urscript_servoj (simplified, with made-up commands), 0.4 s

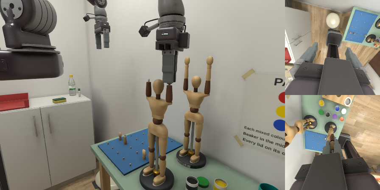R joints 45 11 47 79 0 44 20, 342 -467 357, 0 0 -100, -90 -43 0, 15. L joints -14 12 4 109 0 56 14, 401 103 490, 0 0 -100, 0 -100 0, 94. Torso joints 855. Base. Camera 24 -757 400, 60 77 -21, 79 -61 0
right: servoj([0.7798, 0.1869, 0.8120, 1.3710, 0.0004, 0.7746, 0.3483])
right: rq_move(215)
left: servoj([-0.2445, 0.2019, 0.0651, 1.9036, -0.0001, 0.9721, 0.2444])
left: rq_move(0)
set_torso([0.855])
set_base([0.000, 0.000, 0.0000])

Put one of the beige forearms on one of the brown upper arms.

right: servoj([0.7802, 0.2008, 0.8166, 1.3650, 0.0003, 0.7636, 0.3567])
right: rq_move(174)
